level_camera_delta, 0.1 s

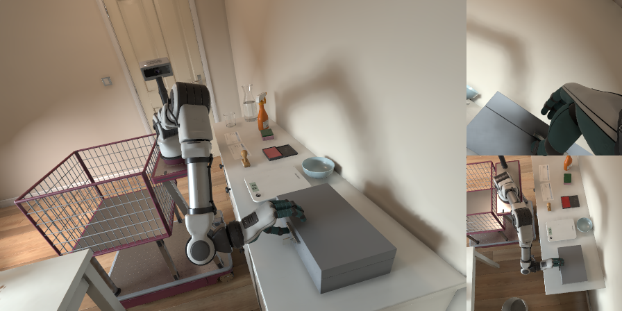R 83 428 407, 83 54 15, 53 -84 9, 49, tips 15 15 124, 21 79 125, 4 79 125, -12 80 122. Camera 1304, -8 46 89, 99 17 0

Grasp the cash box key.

R479502495511507501477t500512500i500488500m500488500r500488500
